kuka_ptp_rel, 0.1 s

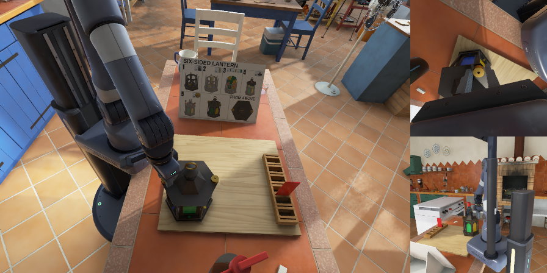R joints 26 11 119 2 49 -96, 316 -115 190, 3 2 -100, -93 37 -2, 31. Torso joints 483. Base. Camera 521 -353 748, -24 61 -75, 89 45 8

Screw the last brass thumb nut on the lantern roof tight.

PTP_REL {A1 -0.22, A2 0.07, A3 -0.10, A4 -0.55, A5 0.08, A6 -0.10}
